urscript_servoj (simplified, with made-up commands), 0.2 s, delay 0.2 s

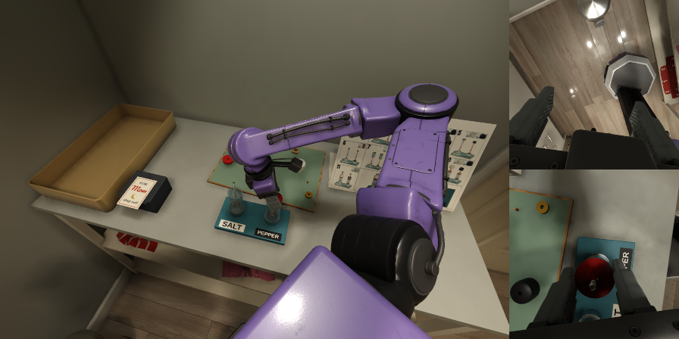R joints 134 76 36 133 -49 -118 43, 323 -336 152, -23 -25 -94, -75 66 0, 44. L joints 170 -17 -49 100 51 -104 -17, 364 434 458, 0 0 -100, 0 -100 0, 94. Torso joints 831. Base. Head -43 50. Camera 107 -53 683, 47 -45 -76, -69 -73 0
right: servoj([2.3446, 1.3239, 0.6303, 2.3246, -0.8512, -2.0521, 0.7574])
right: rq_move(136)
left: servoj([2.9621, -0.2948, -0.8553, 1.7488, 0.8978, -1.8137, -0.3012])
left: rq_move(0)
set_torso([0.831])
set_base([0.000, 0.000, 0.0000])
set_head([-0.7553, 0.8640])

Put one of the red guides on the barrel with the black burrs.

right: servoj([2.3066, 1.3143, 0.6264, 2.3172, -0.9022, -2.0046, 0.7370])
right: rq_move(157)
set_base([0.000, 0.000, -0.0002])
